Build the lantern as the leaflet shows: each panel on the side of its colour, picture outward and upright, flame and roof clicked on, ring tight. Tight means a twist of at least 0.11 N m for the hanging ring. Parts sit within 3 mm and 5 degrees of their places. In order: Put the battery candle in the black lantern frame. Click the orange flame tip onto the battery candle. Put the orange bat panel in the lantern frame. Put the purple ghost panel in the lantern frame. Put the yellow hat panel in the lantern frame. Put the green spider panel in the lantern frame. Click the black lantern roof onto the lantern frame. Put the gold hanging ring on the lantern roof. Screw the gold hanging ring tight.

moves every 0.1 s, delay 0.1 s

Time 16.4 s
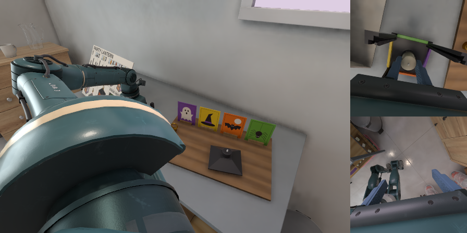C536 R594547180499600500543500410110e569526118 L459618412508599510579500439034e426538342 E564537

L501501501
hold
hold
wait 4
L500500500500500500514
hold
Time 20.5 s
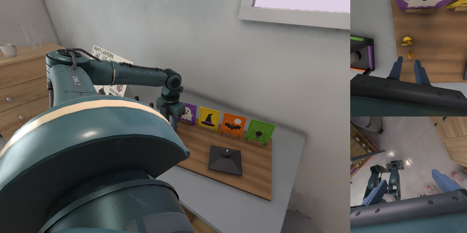C536 R594547180499600500543500410110e569526118 L497615393500600500577500436029e438537352 E564537

L504516500
L505522500
L503522500
L500517500
L500511500
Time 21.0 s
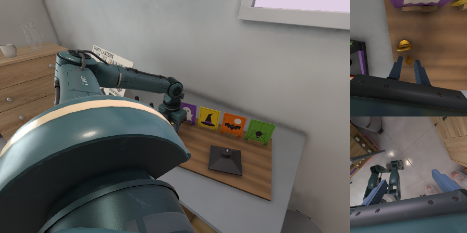C536 R594547180499600500543500410110e569526118 L498624393500600500577500437029e441538354 E564537

L500506500
hold
hold
L500500500500500500471
hold
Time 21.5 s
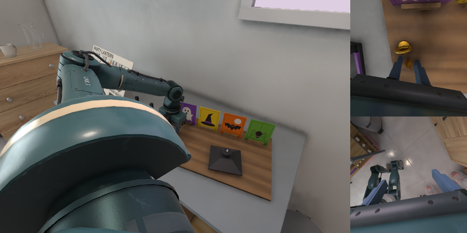C536 R594547180499600500543500410110e569526118 L498626393500600500577500436029e442538355 E564537

hold
hold
hold
hold
L500485500
L500469501
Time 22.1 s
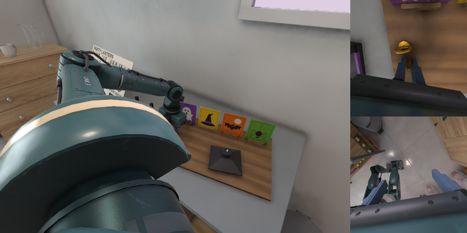C536 R594547180499600500543500410110e569526118 L498626393500600500577500436014e442538355 E564537

L496457502500501500500
L492453504499503500500
L483454509499507500500e484499490
L474460513500510500500
L464469517500512501500
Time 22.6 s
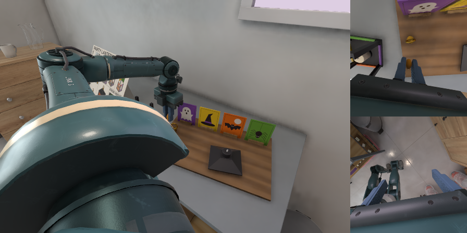C536 R594547180499600500543500410110e569526118 L493603395500600500572500431014e435536350 E564537

L458477519500514501500
L456482521500515500500
L455484521500516500500
L454485522500516500500
L456488520500515500500
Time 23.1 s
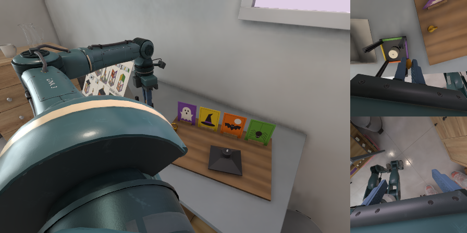C536 R594547180499600500543500410110e569526118 L471592406500600500552500414014e428535345 E564537

L468502515501512501500
L481514509501507501500
L492513504
L498505501500501500500
L500501500
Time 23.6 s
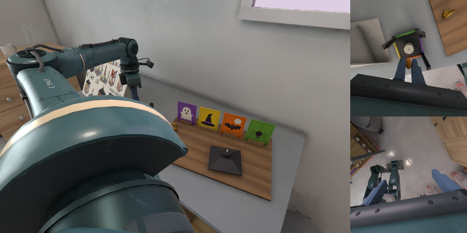C536 R594547180499600500543500410110e569526118 L459594411500600500539500408014e427534343 E564537

hold
L500502500
L501512500
L501524500
L501533500e502506502
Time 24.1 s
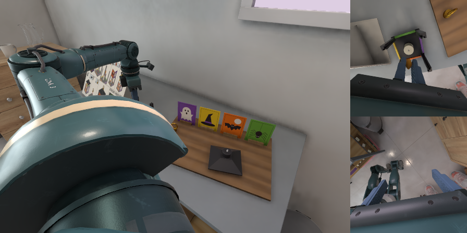C536 R594547180499600500543500410110e569526118 L459597411500600500539500408014e427534344 E564537

L500535500
L500531500
L500523500
L500513500
L500504500
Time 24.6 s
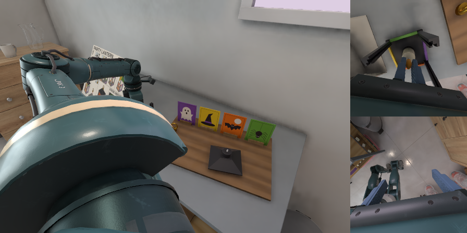C536 R594547180499600500543500410110e569526118 L459612411500600500539500408014e429536345 E564537

hold
hold
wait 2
L501502500
L501506500
L500509500
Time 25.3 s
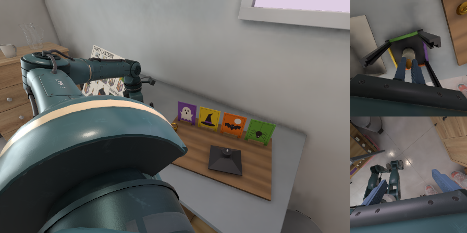C536 R594547180499600500543500410110e569526118 L459613412500600501539500408014e429537346 E564537

L499511500
R500500501 L499514500
hold
L499510500
hold
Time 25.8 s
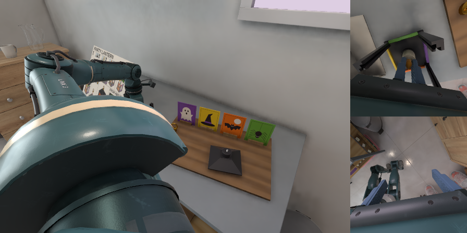C536 R594547180499600500543501410110e569526118 L459615412500600501539501408014e430537347 E564537

hold
L499503500
L499498500
L500497500
L500497500
L500498500
hold
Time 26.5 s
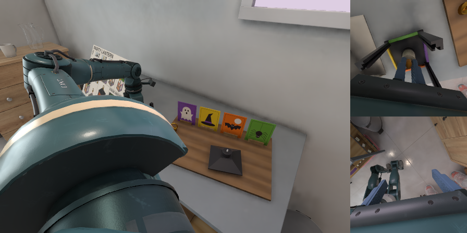C536 R594547180499600500543500410110e569526118 L459614412500600500539500408014e430537346 E564537

hold
L500502500
L500504500
hold
hold
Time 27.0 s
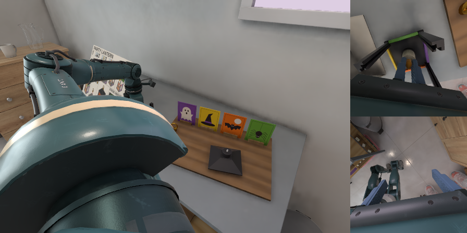C536 R594547180499600500543500410110e569526118 L459615412500600501539501408014e430537346 E564537

hold
hold
L500501500500500500511
hold
L500501500
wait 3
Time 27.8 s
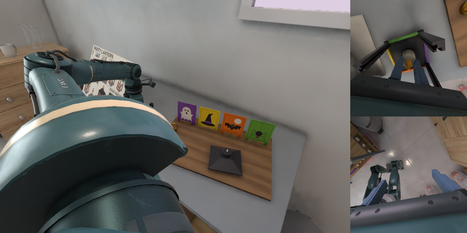C536 R594547180499600500543500410110e569526118 L459615412500600501539501408025e430537346 E564537

L500485500
L501469500
L506456499500501500500
L513454498500503500500
L526461496500506500500e503501503
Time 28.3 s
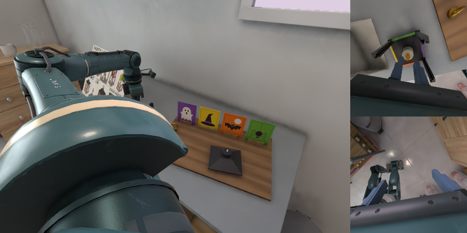C536 R594547180499600500543500410110e569526118 L461602411500600501538501407025e428535345 E564537

L539471494499509500495e510504509
L548485492499511500500
L551496491500511500500
L553502490500512500500
L553503491500512500500
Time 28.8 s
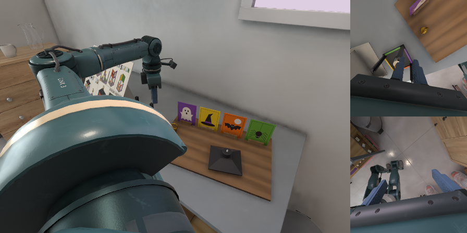C536 R594547180499600500543500410110e569526118 L482592407500600501521501402020e433536349 E564537

L553503491500512500500
L553503491500512500500
L553503490499512500500
L553503490499512500500
L552503491500513500500
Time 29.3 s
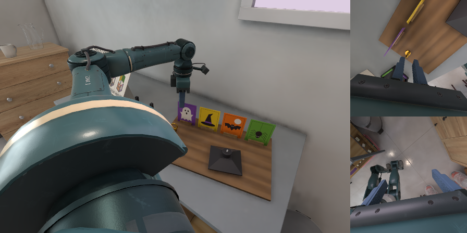C536 R594547180499600500543500410110e569526118 L510593402500600500499500400020e448539358 E564537

L552503491500512500500
L552503491500512499500
L552503491500512499500
L552503491500512500500e544502506
L552503490500512500500
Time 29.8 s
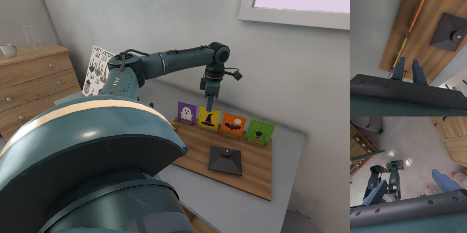C536 R594547180499600500543500410110e569526118 L538594397500600500477500403020e469542363 E564537

L550502491500512500500
L545502492500511500500
L534501494501508499500
L522501496501504499500
L510501499500502500500
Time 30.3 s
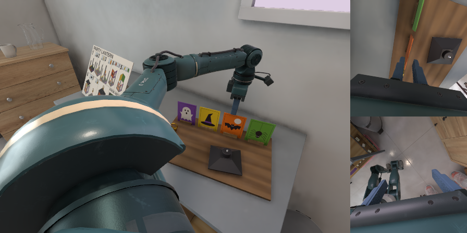C536 R594547180499600500543500410110e569526118 L560595393500600500459500409020e491543363 E564537

L503500500500501500500
hold
hold
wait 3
L499501500
hold
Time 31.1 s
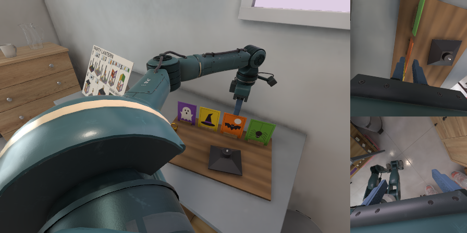C536 R594547180499600500543500410110e569526118 L562595393500600500458500409020e493543363 E564537

hold
hold
L500509500
L500519500
L500520500
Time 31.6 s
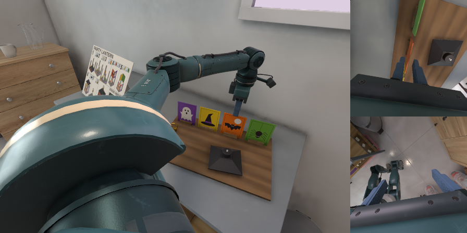C536 R594547180499600500543500410110e569526118 L562598393500600500458500409020e493544363 E564537

L500514500
L500509500
L500507500
hold
hold
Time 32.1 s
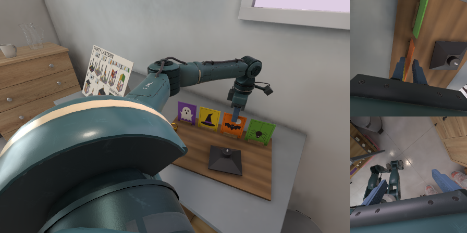C536 R594547180499600500543500410110e569526118 L562604393500600500458500409020e493547363 E564537

L500500500500499500480
hold
L500500500500500500500
hold
hold
hold
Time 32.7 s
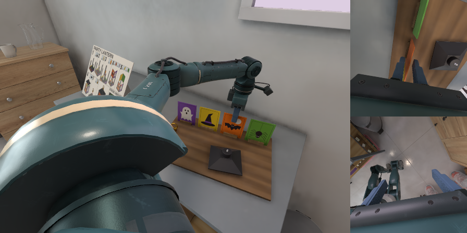C536 R594547180499600500543500410110e569526118 L562604393500600500459500409020e493547363 E564537

hold
hold
hold
hold
L500485500
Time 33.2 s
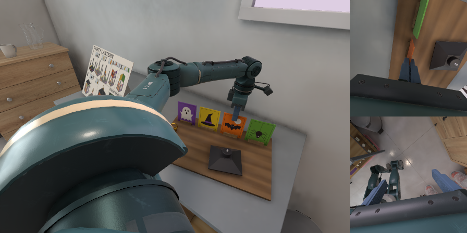C536 R594547180499600500543500410110e569526118 L562604393500600500459500409001e493547363 E564537

L500469500
L500455500
L500450500e502480501
L500446501e503478499
L498446500e505479499
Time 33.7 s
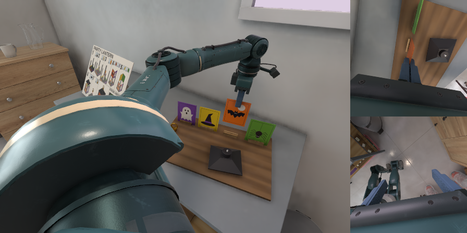C536 R594547180499600500543500410110e569526118 L561585393500600500459500409001e493541363 E564537

L490449501
L479455502500501500500
L464468503500502500500
L453481504500503500500
L447493504500503500500
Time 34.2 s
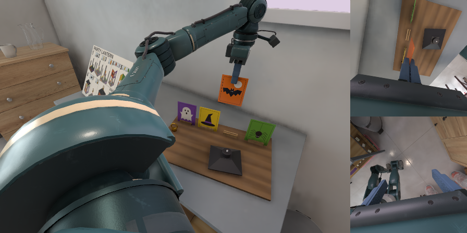C536 R594547180499600500543500410110e569526118 L550562394500600501457501410001e488533364 E564537

L446500504500503500500
L446504504500504501500
L446504504499504501500
L447503504499503500500
L446503504500503500500
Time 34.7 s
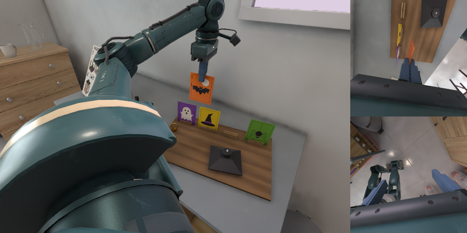C536 R594547180499600500543500410110e569526118 L522563396500600501451501413001e463536362 E564537

L446503504500503501500
L446502504500503501500
L446502504500503500500e464505483
L446503504500503500500e466507481
L446504504500503500500
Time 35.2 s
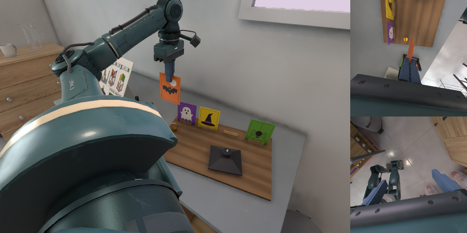C536 R594547180499600500543500410110e569526118 L493564398500600501446501416001e442538355 E564537

L446503504500503500500e471499479
Re500500499 L446503504500503500500e471490476
L446503504500503501500e472482474
L446504504500503501500e476478475
L449506504500503500500e479475474
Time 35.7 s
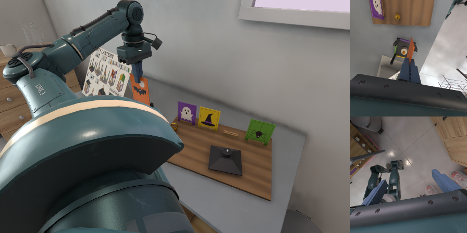C536 R594547180499600500543500410110e569526118 L465567401500600501442501419001e426536342 E564537

L463514503500502500500e486481481
L479520502e492491488
L492516501500501500500
hold
hold
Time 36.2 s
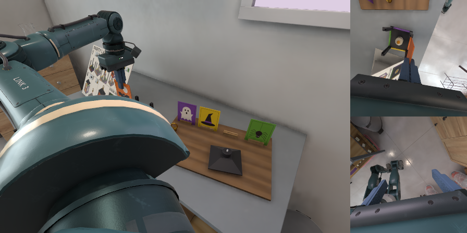C536 R594547180499600500543500410110e569526118 L451573402500600501439501421001e419528334 E564537

hold
L501504501
L502506501
L502505500
hold
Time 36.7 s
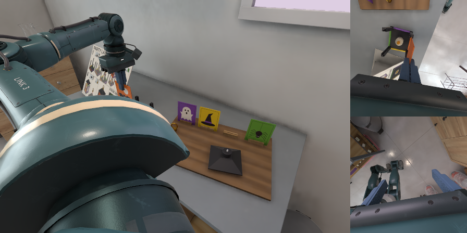C536 R594547180499600500543500410110e569526118 L451575402500600501439501421001e419529334 E564537

L500500500
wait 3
L500501500
L500503500
L500505500
L500504500
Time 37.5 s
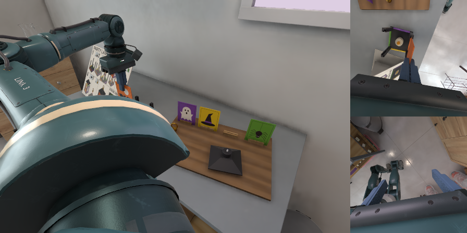C536 R594547180499600500543500410110e569526118 L452575402500600501439501421001e419529334 E564537

hold
hold
L499512500
L499524500
L500532500
